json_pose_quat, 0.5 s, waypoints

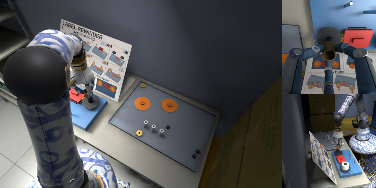R 446 83 133, 1 0 -100, 76 65 0, 25, tips 0 -21 146, 18 11 146, -18 9 146. Camera -12 -192 756, 61 5 -79, 12 -99 4
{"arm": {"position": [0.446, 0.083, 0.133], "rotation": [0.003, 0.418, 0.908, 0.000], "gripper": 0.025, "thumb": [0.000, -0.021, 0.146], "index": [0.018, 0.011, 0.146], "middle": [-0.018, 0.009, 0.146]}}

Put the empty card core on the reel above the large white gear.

{"arm": {"position": [0.448, 0.082, 0.129], "rotation": [0.003, 0.418, 0.908, 0.001], "gripper": 0.010, "thumb": [0.000, -0.008, 0.141], "index": [0.004, 0.002, 0.138], "middle": [-0.003, 0.000, 0.138]}}
